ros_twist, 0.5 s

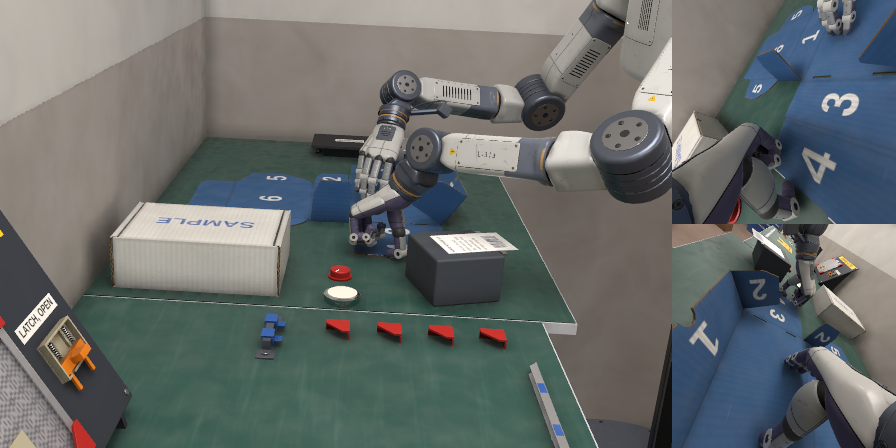R 545 -126 16, 2 2 -100, 30 95 3, 96, tips 16 -9 122, 21 106 124, 4 104 126, -12 107 121, -28 103 103. L 568 181 -6, 0 13 -99, -86 51 7, 9, tips 15 -19 107, 20 -42 63, 6 -44 74, -10 -40 66, -21 -39 60. Camera 615 1524 520, 2 -94 -33, -100 -3 5

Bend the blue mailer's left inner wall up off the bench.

right_twist: {linear: {x: 0.000, y: 0.000, z: 0.000}, angular: {x: 0.00, y: 0.00, z: 0.00}}
right_gripper: {position: 0.083}
right_thumb: {thumb_x: 0.000, thumb_y: 0.000, thumb_z: 0.000}
right_index: {index_x: 0.000, index_y: 0.000, index_z: 0.000}
right_middle: {middle_x: 0.000, middle_y: 0.004, middle_z: -0.001}
right_ring: {ring_x: 0.000, ring_y: 0.000, ring_z: 0.000}
right_little: {little_x: 0.000, little_y: 0.000, little_z: 0.000}
left_twist: {linear: {x: -0.001, y: -0.016, z: 0.017}, angular: {x: -0.68, y: -0.01, z: 0.00}}
left_gripper: {position: 0.009}
left_thumb: {thumb_x: 0.000, thumb_y: 0.000, thumb_z: 0.000}
left_index: {index_x: 0.000, index_y: 0.000, index_z: 0.000}
left_middle: {middle_x: 0.000, middle_y: 0.000, middle_z: 0.000}
left_ring: {ring_x: 0.000, ring_y: 0.000, ring_z: 0.000}
left_little: {little_x: 0.000, little_y: 0.000, little_z: 0.000}
